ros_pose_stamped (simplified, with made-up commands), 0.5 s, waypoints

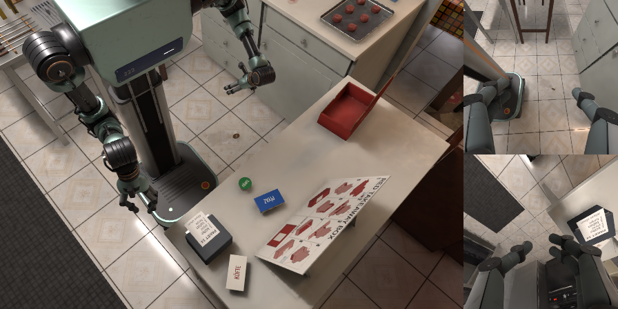R 398 -253 1031, 29 -12 -95, 49 87 4, 25, tips 0 -22 146, 12 21 147, -12 21 147. L 80 388 871, -64 -1 -77, -1 100 0, 100, tips 0 60 146, 12 -58 147, -12 -58 147. Base. Camera 851 -274 2024, -38 31 -87, 62 78 1
right_pose: {position: {x: 0.3983, y: -0.2529, z: 1.0315}, orientation: {x: 0.254, y: 0.954, z: -0.022, w: 0.159}}
right_gripper: {position: 0.0253}
right_thumb: {thumb_x: 0.0000, thumb_y: -0.0216, thumb_z: 0.1455}
right_index: {index_x: 0.0115, index_y: 0.0208, index_z: 0.1466}
right_middle: {middle_x: -0.0115, middle_y: 0.0207, middle_z: 0.1466}
left_pose: {position: {x: 0.0799, y: 0.3878, z: 0.8715}, orientation: {x: 0.003, y: -0.940, z: 0.002, w: 0.342}}
left_gripper: {position: 0.1004}
left_thumb: {thumb_x: 0.0000, thumb_y: 0.0596, thumb_z: 0.1457}
left_index: {index_x: 0.0115, index_y: -0.0583, index_z: 0.1466}
left_middle: {middle_x: -0.0115, middle_y: -0.0575, middle_z: 0.1469}
base: {forward: 0.0000, left: 0.0000, turn_left: 0.000}

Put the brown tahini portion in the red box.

right_pose: {position: {x: 0.3951, y: -0.2525, z: 1.0325}, orientation: {x: 0.254, y: 0.954, z: -0.022, w: 0.160}}
right_gripper: {position: 0.0251}
right_thumb: {thumb_x: 0.0000, thumb_y: -0.0219, thumb_z: 0.1456}
right_index: {index_x: 0.0115, index_y: 0.0205, index_z: 0.1470}
right_middle: {middle_x: -0.0115, middle_y: 0.0205, middle_z: 0.1470}
left_pose: {position: {x: 0.0769, y: 0.3883, z: 0.8716}, orientation: {x: 0.003, y: -0.941, z: 0.002, w: 0.340}}
left_gripper: {position: 0.1006}
left_thumb: {thumb_x: 0.0000, thumb_y: 0.0598, thumb_z: 0.1457}
left_index: {index_x: 0.0115, index_y: -0.0579, index_z: 0.1464}
left_middle: {middle_x: -0.0115, middle_y: -0.0579, middle_z: 0.1469}
base: {forward: -0.1000, left: -0.0032, turn_left: -0.001}
